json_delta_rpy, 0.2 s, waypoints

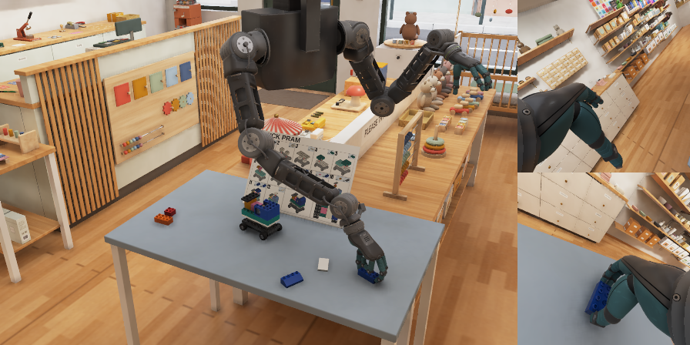R 620 -130 22, -1 1 -100, 99 14 -1, 59, tips 15 8 124, 24 82 125, 6 82 125, -10 40 65. L 449 437 466, 34 -1 -94, -94 0 -34, 96, tips 15 12 123, 21 -106 124, 4 -106 125, -13 -107 122. Base. Camera 1546 -1054 959, -78 45 -42, 51 86 -2

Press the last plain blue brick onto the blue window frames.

{"right": {"position": {"x": 0.0, "y": 0.0, "z": 1.0}, "grip": 0.45, "thumb": {"thumb_x": 2.0, "thumb_y": 35.8, "thumb_z": -6.5}, "index": {"index_x": -1.6, "index_y": -17.6, "index_z": -2.5}, "middle": {"middle_x": -0.5, "middle_y": -18.0, "middle_z": -4.5}, "ring": {"ring_x": 0.0, "ring_y": 0.0, "ring_z": -2.9}}}
